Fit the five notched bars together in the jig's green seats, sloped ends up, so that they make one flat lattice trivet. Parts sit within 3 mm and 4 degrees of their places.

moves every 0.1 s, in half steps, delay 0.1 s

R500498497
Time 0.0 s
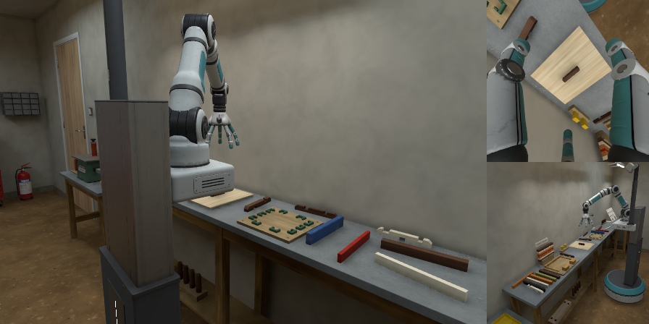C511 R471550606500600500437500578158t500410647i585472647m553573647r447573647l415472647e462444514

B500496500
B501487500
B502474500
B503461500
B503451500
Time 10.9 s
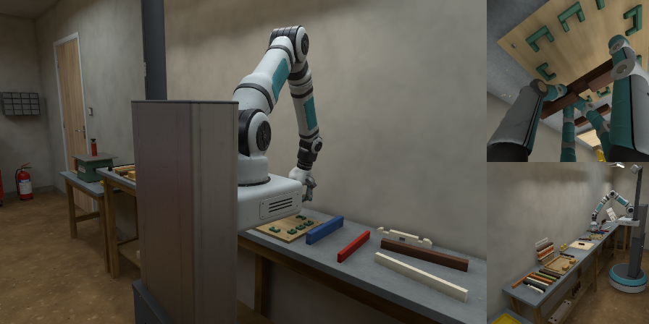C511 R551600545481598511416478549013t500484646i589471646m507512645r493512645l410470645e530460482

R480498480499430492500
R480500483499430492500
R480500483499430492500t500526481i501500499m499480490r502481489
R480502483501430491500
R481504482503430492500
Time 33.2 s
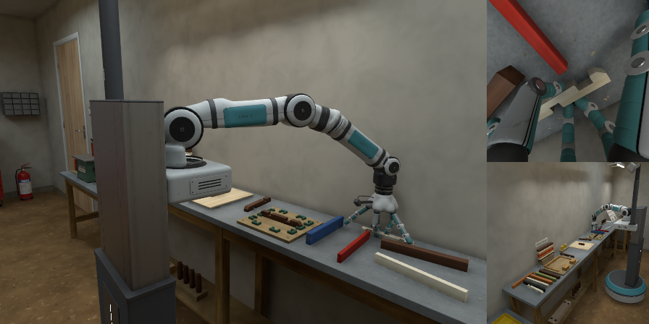C511 R626617512500600500572500570022t500480647i611464631m510516647r490516646l388463630e539507488

Ri494502505m491483489l507503507
Rt500525484i494502505m492482489r509482489l507503506
Rt500526483i494502505m493481488r508482489l507502505
R498494499i494502504l505502504
R498484499i494502504m493480488r507481489
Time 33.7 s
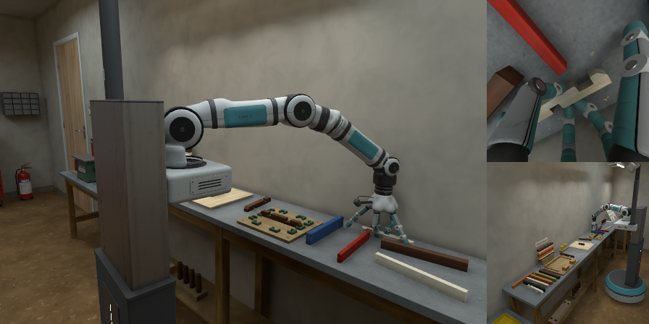C511 R626617512501600500572500570019t500481646i602467638m508515645r492515645l401468640e539507488

R498470499i494502504
R497448498i493502504m494480489r506481489
R495428497i493502504
R490418490
R482424484499500502500i496502502m495480488r505480489l501500500
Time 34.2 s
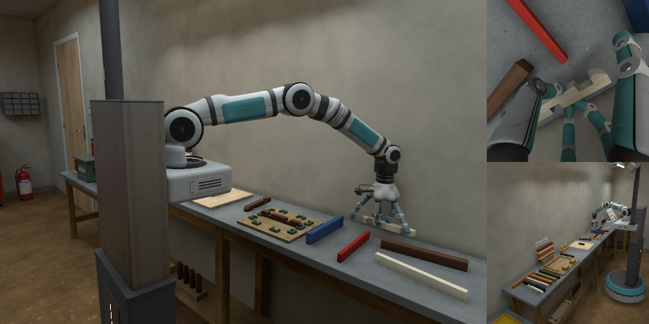C511 R626602511501600500572499570019t500481646i593470644m508515645r491515645l400468640e536494487

R476448475
R470478469
R474496474i498500501m496479489r504480489l504501502
R482500484m497479489l506502503
R490500493
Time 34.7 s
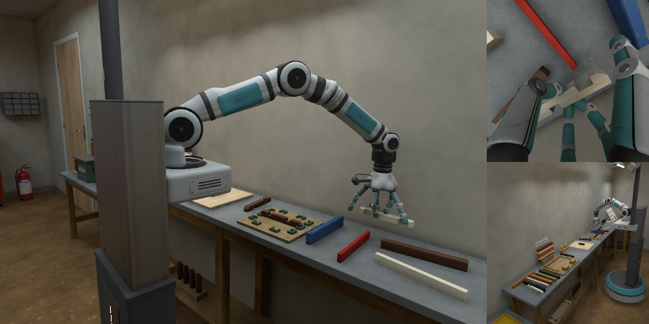C511 R620596505500600500572500570019t500481646i589471645m508515645r491515645l404469642e533483484

Rl505502503
Rm497479489r503480489l505501502
hold
B500501500
Rt500527482m498479489r502480489 B499509500
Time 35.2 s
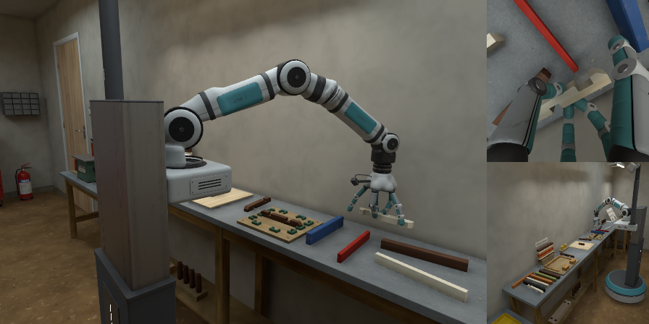C511 R619596505500600500572500570019t500481646i589471645m509515645r491515645l411471645e533483484

B498524500
R493496503500500500500 B496537500
Rm499479489 B496541500
B496536500
Rm500479489r501480490 B498523500
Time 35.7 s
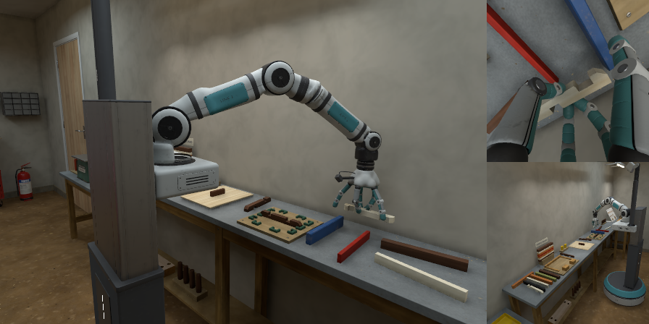C511 R606596519500600499572500570019t500481646i589471645m509514645r491514645l411471645e520483497

hold
hold
hold
Rm501479490r499480490
hold
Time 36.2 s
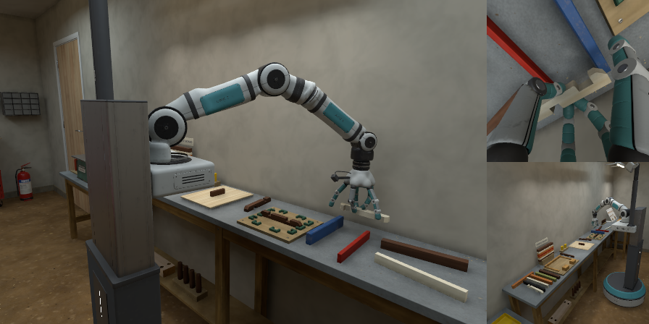C511 R606596518500600500572500570019t500481646i589471645m509514645r491514645l411471645e519483498

hold
hold
hold
R481498509500498500500
R462498522t500527481m502479490r498480490
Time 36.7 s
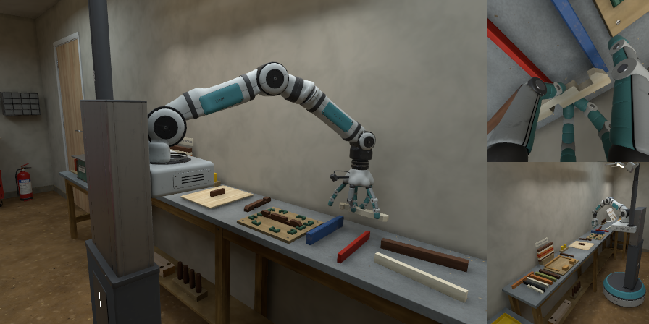C511 R604596520499600500571501570019t500481646i589471645m509514645r491514645l411471645e518482499

R437496541500494500500
R416496553500490500500
R401496562500490500500m503479490r497480491
R396498563500488500500
R395498565500486500500
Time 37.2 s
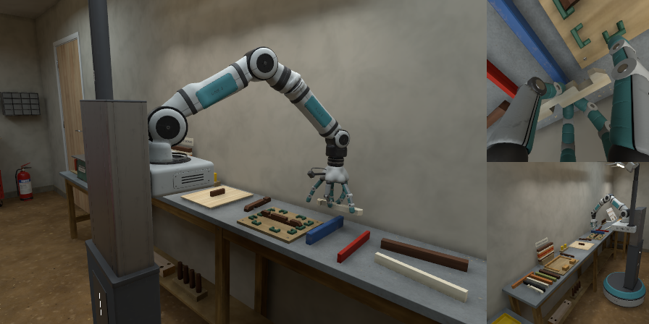C511 R581596535500600500565500576019t500481646i589471645m509514645r490514645l411471645e508468506

R396498566500486500500
R396498566502484501500t500528481m504479491r496480491
R396498563502482501500
R396498563499482502500
R398498565499482502500
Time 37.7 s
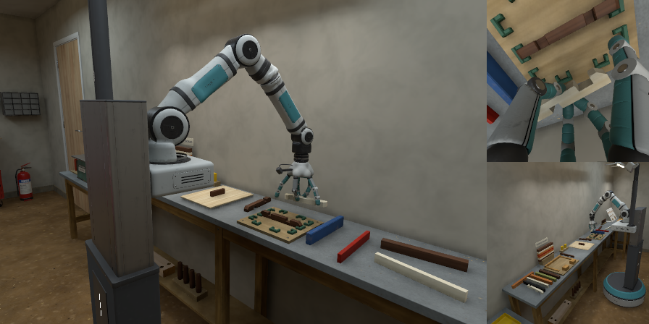C511 R552596554500600499552500585019t500481646i589471645m509514645r490514645l411471645e494459515

R398498565502482501500m505479491r495480492
R396498563502480501500
R396498563502480501500
R398498565502480501500
R398498565502480501500
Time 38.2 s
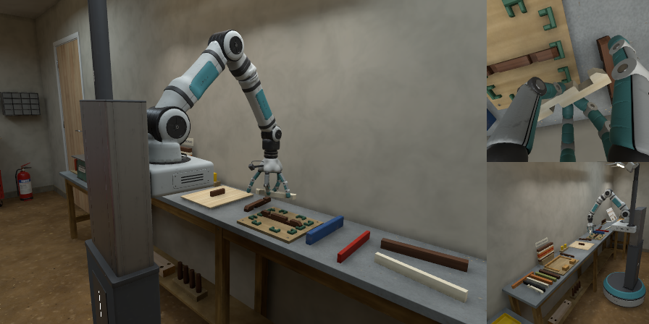C511 R526596571501600500537500593020t500481646i589471645m510514645r490514645l411471645e483455523

R398498565502480501500m506478491
R398496565500480500500
R399496563500480500500
R399498563500478503500
R398498565500478503500
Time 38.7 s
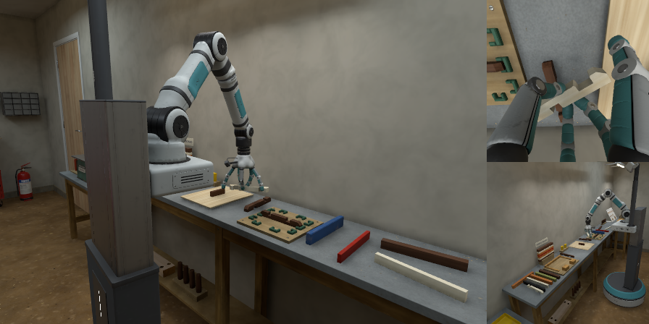C511 R498596589501600499518501598020t500481646i589471645m510514646r490514646l411471645e469454532

R398498565502480501500
R397498562502482501500
R397498562502482501500r495479491
R398498565502480501500
R398500565502482501500
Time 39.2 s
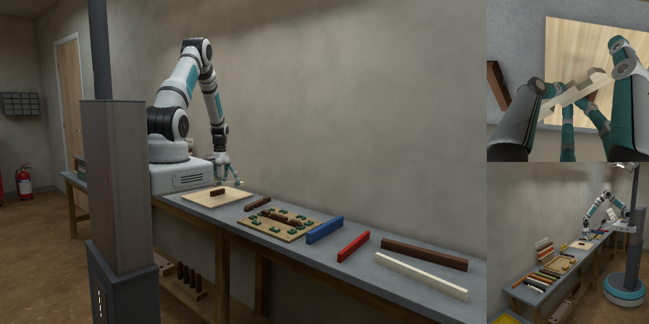C511 R466596610501600499497501600020t500481646i589471645m511514646r489514646l411471645e452458542

R398500565502482501500
R399504563502484501500
R399508563502486501500
R399514563502486501500
R400520561500486500500
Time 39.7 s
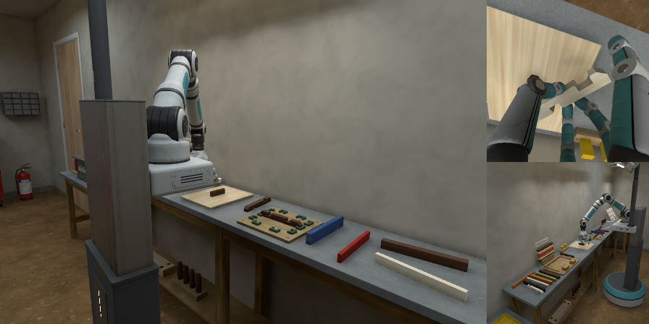C511 R437599629500600500482500598020t500481646i589471645m511514646r489514646l411471645e439468552

R405528558500488500500
R414538552502490501500
R435546540502492501500
R457550526502494501500
R479542512
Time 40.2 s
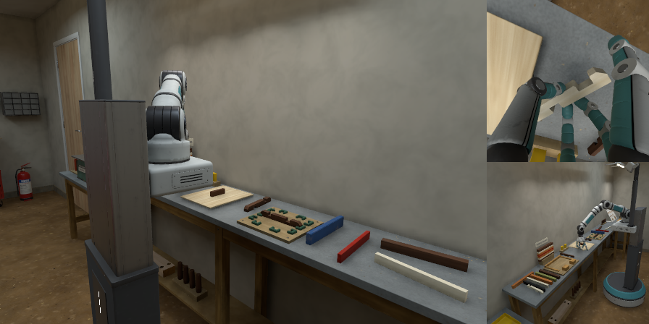C511 R417611642501600499473501596020t500481646i589471645m511514646r489514646l411471645e428487561

R492528501
R497512498
hold
hold
Rt500529480m506479491r494480491
R501498498
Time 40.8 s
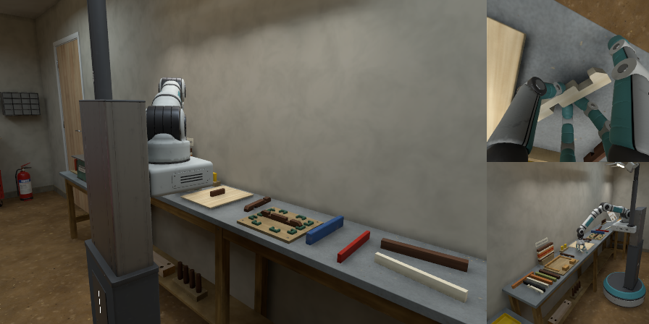C511 R415615643500600500473500596020t500481646i589471645m511514646r489514646l411471645e428490562

hold
R500500497
R500502497
R501504496
R502506497
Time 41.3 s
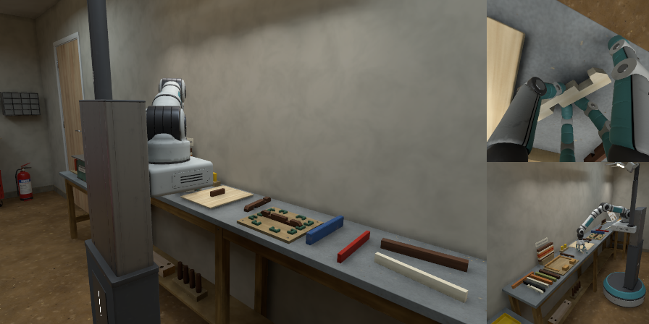C511 R416616643500600500473500596021t500481646i589471645m511514646r488514646l411471645e428491562

R502506497
R500506497
R500504497
hold
R500498497r496480492
hold
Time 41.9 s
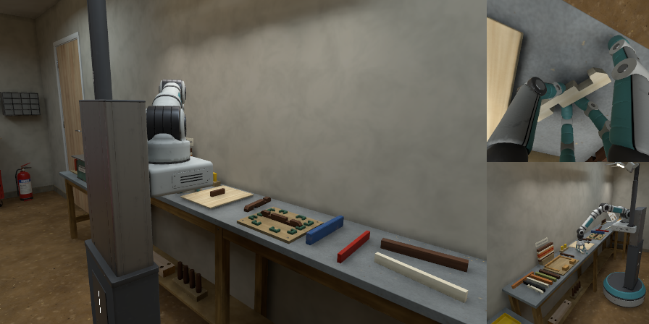C511 R416618643500600500473500596021t500481646i589471645m511514646r488514646l411471645e428492563

hold
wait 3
R501496496t500519489m500488495r501489495
R501494496t500503498m500498499r500498499
Rt500499500m501500500r499500500
Rm501500500r499500500
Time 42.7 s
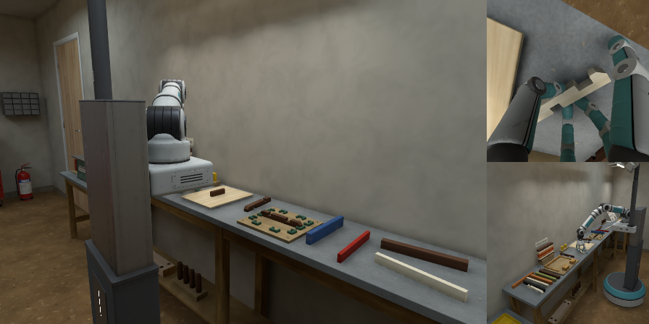C511 R416617643500600500473500596024t500479647i589471645m511515646r488515646l411471645e428491563

R500494497t500500499m501500500r499500500
R500490497m501501500r498500500
R500482497t500497499i502500499m503503499r496503499l498500499
R500470497t500492500i512496493m506508500r494508500l489497494
R502448497t500488500i515495491m507510500r493511500l484495491
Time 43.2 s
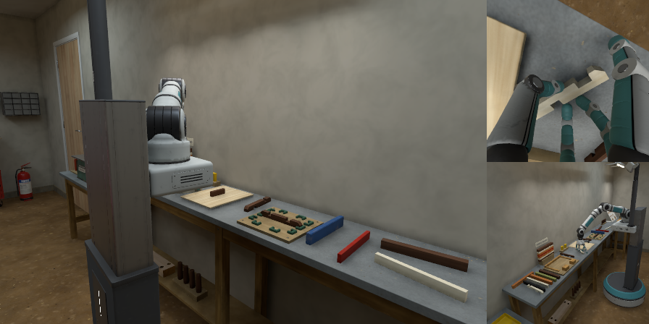C511 R416615643500600500473500596029t500476646i590471645m513517646r486517646l410471644e428490562

R507436493t500489501i515495490m507510501r494511501l486495492
R525446486t500492500i512496491m506509500r495508500l489496492
R541472477i510497492r497505500l491497493
R534496483m502503500
R517512490t500499500
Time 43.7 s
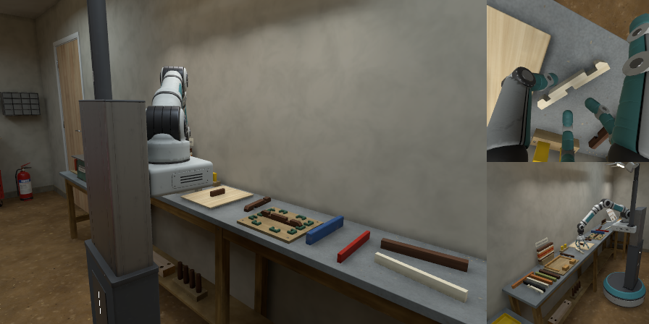C511 R423604640500600500473500596059t500463646i611464631m522530646r478530646l389464631e432479558

R503512495500498500500l498500498
Ri501500499l499500499
hold
R501496496
R501498496
R501504496
